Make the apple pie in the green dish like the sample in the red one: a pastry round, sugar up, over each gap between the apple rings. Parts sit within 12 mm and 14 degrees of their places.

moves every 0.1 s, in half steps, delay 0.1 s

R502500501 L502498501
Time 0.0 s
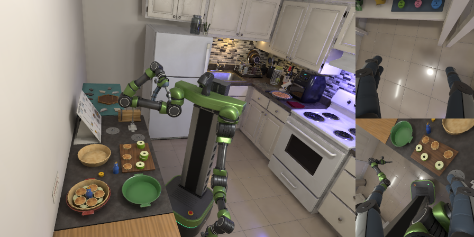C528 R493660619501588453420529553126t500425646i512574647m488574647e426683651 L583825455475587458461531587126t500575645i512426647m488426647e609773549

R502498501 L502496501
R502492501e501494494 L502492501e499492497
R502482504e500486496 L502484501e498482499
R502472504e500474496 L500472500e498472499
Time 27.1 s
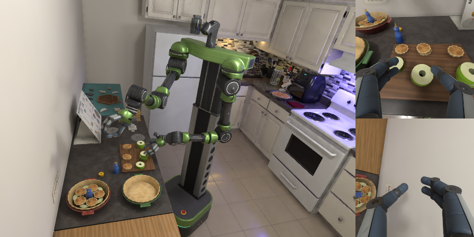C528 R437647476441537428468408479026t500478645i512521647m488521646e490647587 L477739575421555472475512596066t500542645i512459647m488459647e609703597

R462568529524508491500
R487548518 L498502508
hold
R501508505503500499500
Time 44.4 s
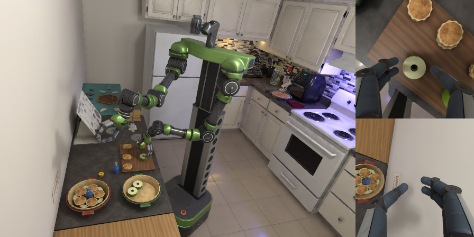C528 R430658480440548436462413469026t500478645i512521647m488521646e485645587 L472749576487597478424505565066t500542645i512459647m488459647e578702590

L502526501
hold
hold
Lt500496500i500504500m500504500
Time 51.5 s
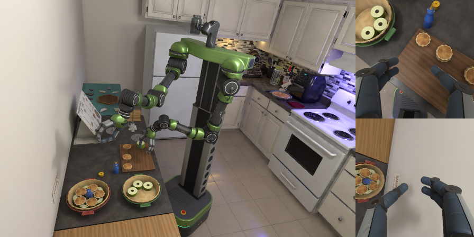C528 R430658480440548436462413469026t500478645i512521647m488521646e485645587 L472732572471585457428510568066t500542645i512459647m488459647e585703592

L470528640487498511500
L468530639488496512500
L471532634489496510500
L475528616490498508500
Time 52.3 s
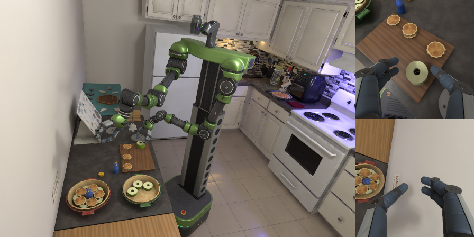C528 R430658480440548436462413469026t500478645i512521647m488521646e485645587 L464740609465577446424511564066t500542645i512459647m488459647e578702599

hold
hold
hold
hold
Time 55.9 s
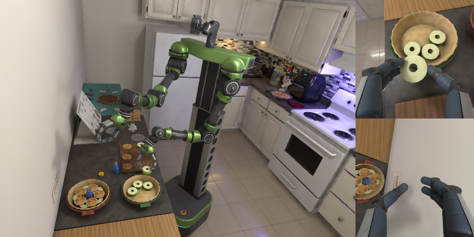C528 R430658480440548436462413469026t500478645i512521647m488521646e485645587 L484739525512577437401511494048t500533645i512471646m488465647e578702588

L533516371498464499500i500504499m500511498
L534524373498464499500
L529532389500468500500
L523534411500474500500
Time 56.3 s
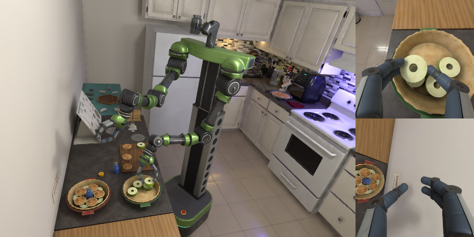C528 R430658480440548436462413469026t500478645i512521647m488521646e485645587 L490742503526577441404512473048t500533645i512471646m488465647e571700581

L516530442500484500500
L508516470497492501500
hold
hold
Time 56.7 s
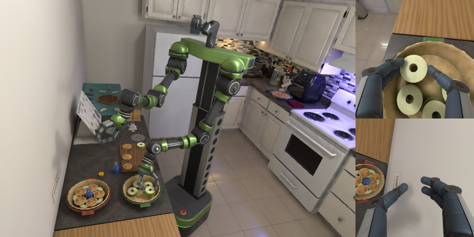C528 R430658480440548436462413469026t500478645i512521647m488521646e485645587 L492747493531577444407511464048t500533645i512471646m488465647e566697575

hold
L501498503500500500500
L501500503
L499510502
L498520503
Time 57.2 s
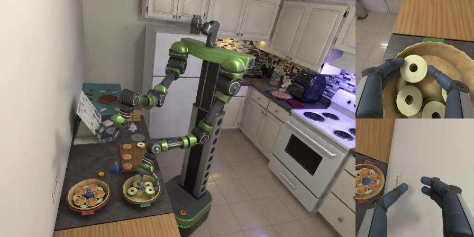C528 R430658480440548436462413469026t500478645i512521647m488521646e485645587 L492747493531577444407511464048t500533645i512471646m488465647e566697575

L497528505
L497530510
L498526511
L498522511t500494499i500503499m500508499
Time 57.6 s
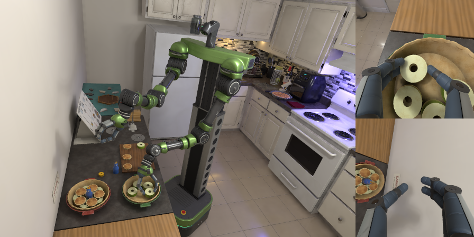C528 R430658480440548436462413469026t500478645i512521647m488521646e485645587 L492751493531577444407511464048t500533645i512471646m488465647e565697575

Lt500498500i500501500m500503500
Lt500501500i500499500m500499500
L501500503t500502500i500498500m500498500
Lt500503500i500496500m500497500
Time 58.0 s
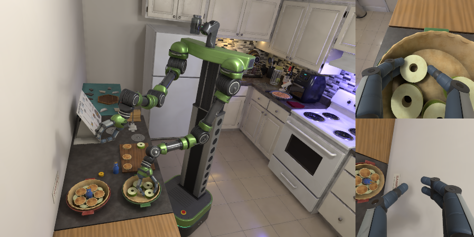C528 R430658480440548436462413469026t500478645i512521647m488521646e485645587 L491754494531577444407511464050t500534645i512471646m488464647e565697575

Lt500504500i500495500m500496500
Lt500504500m500495500
Lt500502500m500495500
Lm500495500
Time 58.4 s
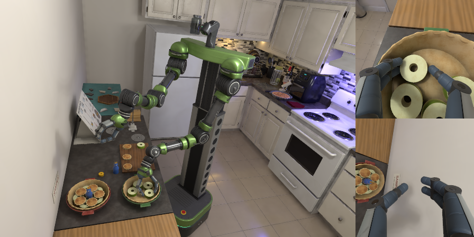C528 R430658480440548436462413469026t500478645i512521647m488521646e485645587 L491754494531577444407511464057t500538645i512467646m488462647e565697575

hold
hold
Lm500497499
hold
hold
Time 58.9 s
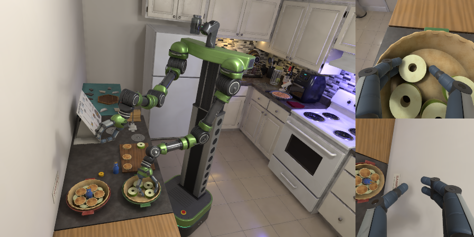C528 R430658480440548436462413469026t500478645i512521647m488521646e485645587 L491754494531577444407511464060t500539645i512466646m488458647e565697575

hold
L501478505t500503500i500494500m500496500
L498458515500504500500
L491442543500512500500t500503500i500494500
L483440576503520499500m500503500
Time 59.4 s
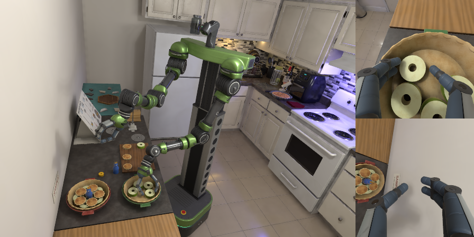C528 R430658480440548436462413469026t500478645i512521647m488521646e485645587 L491750496530577443407511465066t500541645i512461646m488455646e567698577

L476448607503526499500
L473458624503530499500m500504500
L471470631503530499500
L469478633503530499500
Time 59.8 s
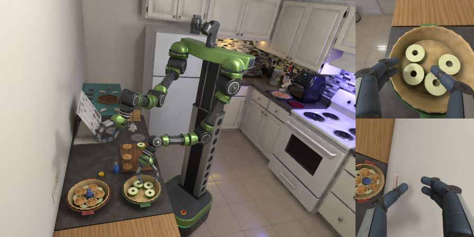C528 R430658480440548436462413469026t500478645i512521647m488521646e485645587 L487742512522577441403512479066t500542645i512459646m488458646e573701584

L469486633504530500500
L469490633504532500500
L469494633504532500500
L468496635503532499500
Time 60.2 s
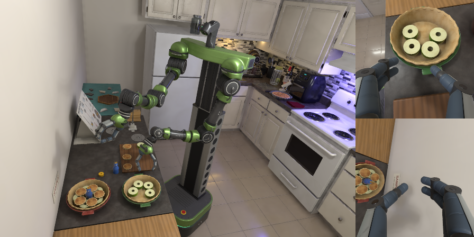C528 R430658480440548436462413469026t500478645i512521647m488521646e485645587 L482740532512578439401512495066t500542645i512459646m488458646e576702588

L470500636503530499500
L470502636504530500500
L468504635504530500500
L468504635504532500500
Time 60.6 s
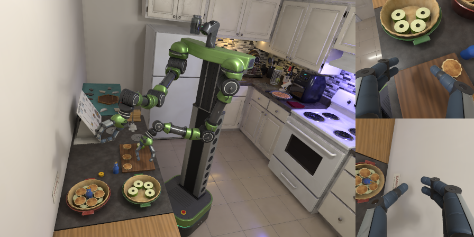C528 R430658480440548436462413469026t500478645i512521647m488521646e485645587 L477740554502579439402512513066t500542645i512459646m488458646e579703592

L469508633504532500500
L469508633504532500500
L469510633504532500500
L469512633504532500500
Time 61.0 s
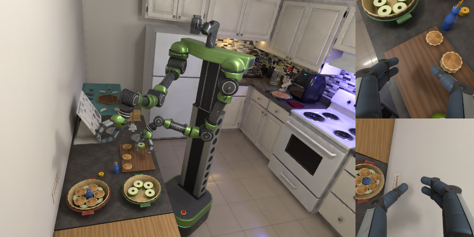C528 R430658480440548436462413469026t500478645i512521647m488521646e485645587 L471741579489581442406511533066t500542645i512459646m488458646e578702596

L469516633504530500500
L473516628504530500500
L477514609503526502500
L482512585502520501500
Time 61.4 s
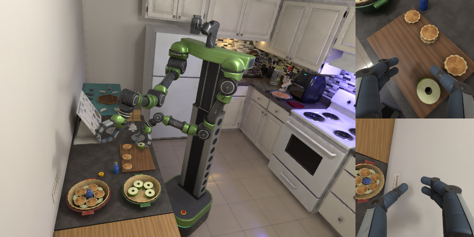C528 R430658480440548436462413469026t500478645i512521647m488521646e485645587 L466744598481582445412511547066t500542645i512459646m488459646e575702598

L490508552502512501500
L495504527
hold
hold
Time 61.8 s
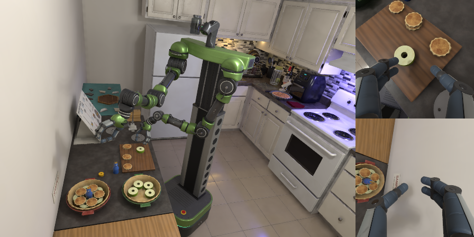C528 R430658480440548436462413469026t500478645i512521647m488521646e485645587 L463745609476582448417510555066t500542645i512459646m488459646e573701601

hold
L503494483500506500500
L504490465500512500500
L507490441500518500500
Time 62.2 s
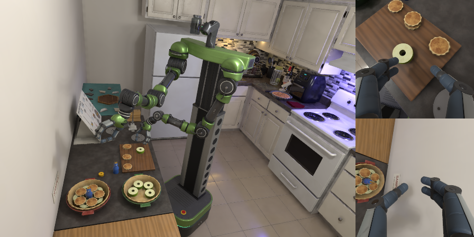C528 R430658480440548436462413469026t500478645i512521647m488521646e485645587 L463745608475582449418510556066t500542645i512459646m488459646e574701600

L507494430500522500500
L506502431500522500500
L505508445500518500500
L503508467
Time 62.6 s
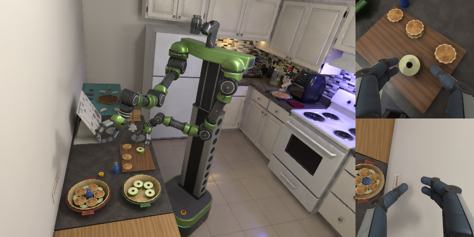C528 R430658480440548436462413469026t500478645i512521647m488521646e485645587 L464744598470582452424510565066t500542645i512459646m488459646e578702597

hold
hold
hold
hold
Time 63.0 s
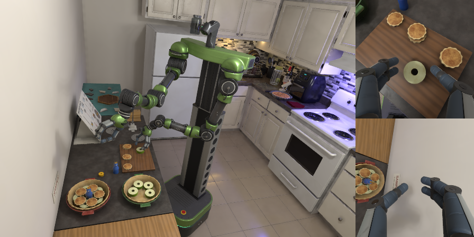C528 R430658480440548436462413469026t500478645i512521647m488521646e485645587 L464745594468582453427510568066t500542645i512459646m488459646e580703595

hold
L502518501
L502534501t500496500i500504500m500504500
L503544502t500488500i500512500m500512500
L502542501m500512500
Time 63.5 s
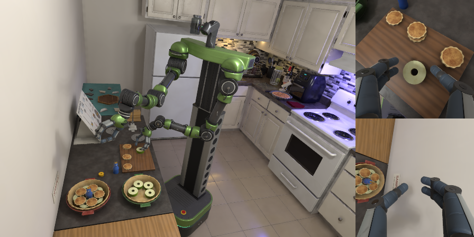C528 R430658480440548436462413469026t500478645i512521647m488521646e485645587 L464749594468582453427510568063t500540645i512461646m488460646e580703595

L502528501t500497500i500502500m500502500
Lt500496499i500502499m500504499
Li500501500m500507499
L502502501t500492499i500505500m500509499
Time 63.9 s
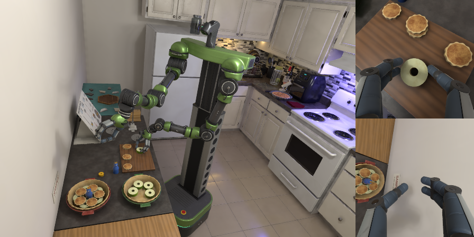C528 R430658480440548436462413469026t500478645i512521647m488521646e485645587 L464753594468582453427510568052t500534645i512468646m488464647e580703595

Lt500492499i500505500
Lt500492499m500510499
Lt500492499i500504499m500512499
hold
L502492497
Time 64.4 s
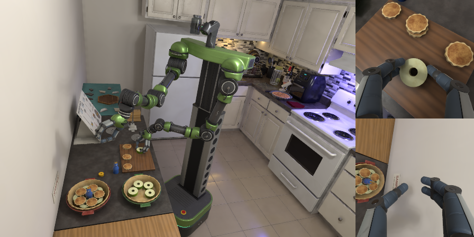C528 R430658480440548436462413469026t500478645i512521647m488521646e485645587 L464753594468582453427510568047t500532645i512473646m488464647e580703595

L503476488500498500500i500501500
L506464459499494502500
L511462423499488502500
L516466391500484500500
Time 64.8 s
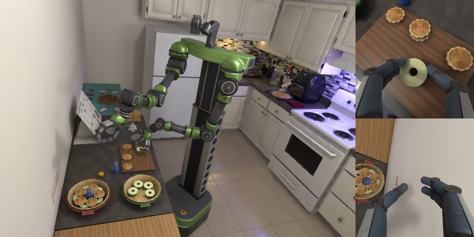C528 R430658480440548436462413469026t500478645i512521647m488521646e485645587 L465749588469582452425510566046t500532645i512474646m488464647e581703595

L519468374500480500500
L520472365500480500500
L519474362500480500500
L519476362498478499500
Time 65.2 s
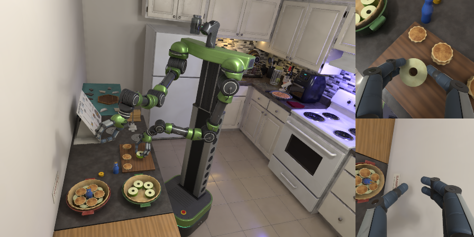C528 R430658480440548436462413469026t500478645i512521647m488521646e485645587 L468744566474582450419510557046t500532645i512474646m488464647e582703592

L519478362498478499500
L519480362498478499500
L520482361499480502500
L520484361499480502500
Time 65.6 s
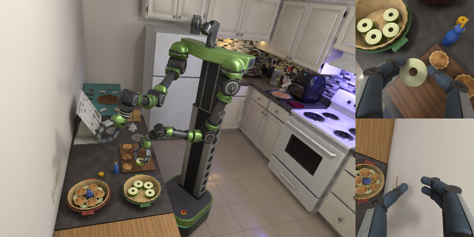C528 R430658480440548436462413469026t500478645i512521647m488521646e485645587 L470742546480582447413510548046t500532645i512474646m488464647e581703589

L520486361497478501500
L520488361498478499500
L520492361498478499500
L520496361498480499500
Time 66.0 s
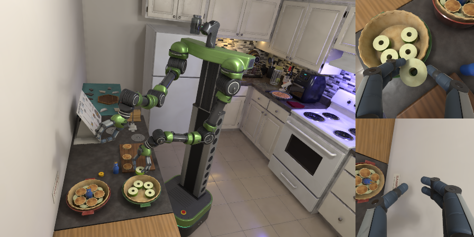C528 R430658480440548436462413469026t500478645i512521647m488521646e485645587 L473740522486582445408510537046t500532645i512474646m488464647e576702584

L519500362500480500500
L519510362500480500500
L520518365500478500500
L518528380497480501500
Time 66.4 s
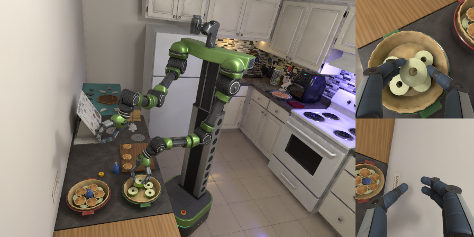C528 R430658480440548436462413469026t500478645i512521647m488521646e485645587 L477741499493582444404510526046t500532645i512474646m488464647e570699576

L514532406497484501500
L511530439498490499500
L507518469500494500500
hold
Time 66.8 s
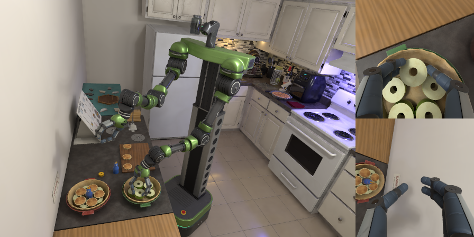C528 R430658480440548436462413469026t500478645i512521647m488521646e485645587 L479746483498582443402510518046t500532645i512474646m488464647e564695568

hold
hold
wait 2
L502504504498496499500
L504512505498494499500
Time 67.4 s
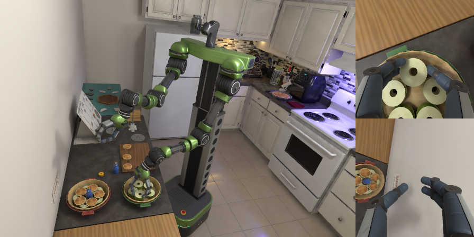C528 R430658480440548436462413469026t500478645i512521647m488521646e485645587 L479747482499582443402510517046t500532645i512474646m488464647e564694567

L505522508500494500500
L505528508
L504530509
L504528509t500495499m500510499
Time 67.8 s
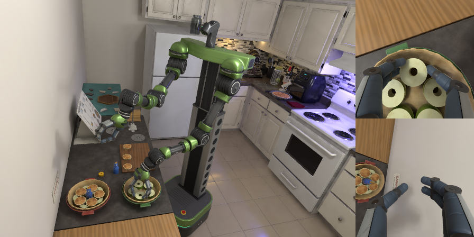C528 R430658480440548436462413469026t500478645i512521647m488521646e485645587 L480750483500582443402510514046t500532645i512474646m488464647e564695567

Lt500498500m500503500
Lt500501500i500499500m500499500
L501500503t500502500i500498500m500498500
Lt500503500i500496500m500497500
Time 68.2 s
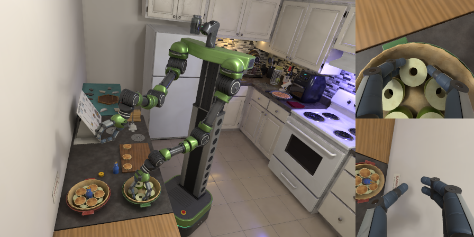C528 R430658480440548436462413469026t500478645i512521647m488521646e485645587 L480754483500582443401510514047t500533645i512474646m488462647e564695567

Lt500504500i500495500m500496500
Lt500505500i500491501m500496500
Li500492501m500499500
Lm500503499
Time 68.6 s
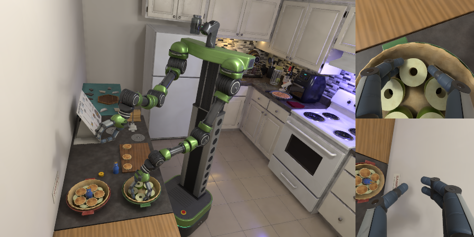C528 R430658480440548436462413469026t500478645i512521647m488521646e485645587 L480754483500582443401510514058t500537645i512467646m488458647e564695567

Li500496500
hold
Lm500501500
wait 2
L500478504497502501500t500502500i500499500m500499500
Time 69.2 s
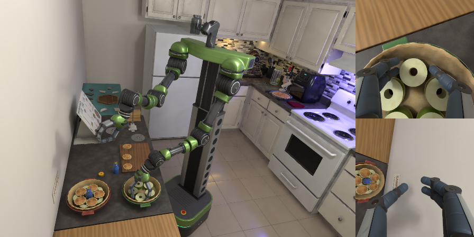C528 R430658480440548436462413469026t500478645i512521647m488521646e485645587 L480754483500582443401510514060t500539645i512462646m488461646e564695567

L499456509496506502500
L495438520491516507500
L488430535485528510500i500499500
L481434556481536512500
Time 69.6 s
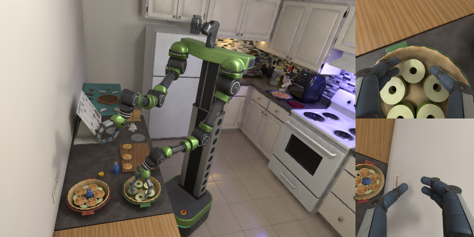C528 R430658480440548436462413469026t500478645i512521647m488521646e485645587 L479745486494580440403508521063t500540645i512461646m488461646e567697570

L474444571480540514500
L470458582479542515500
L467472587479542515500
L466484592477542514500
